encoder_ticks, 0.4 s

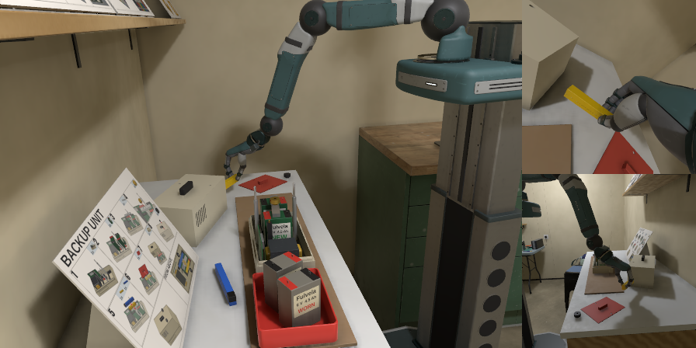R joints 38 81 79 -25 7, 576 -374 70, 15 -3 -99, 72 -68 13, 11, tips 15 35 124, 21 61 125, 5 61 125. Torso joints 953. Camera 785 1007 587, -20 -92 -35, -97 23 -5
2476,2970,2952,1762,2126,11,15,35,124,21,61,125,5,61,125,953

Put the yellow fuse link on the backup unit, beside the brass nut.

2435,2818,3235,1633,2124,0,17,54,118,20,49,122,5,54,122,952
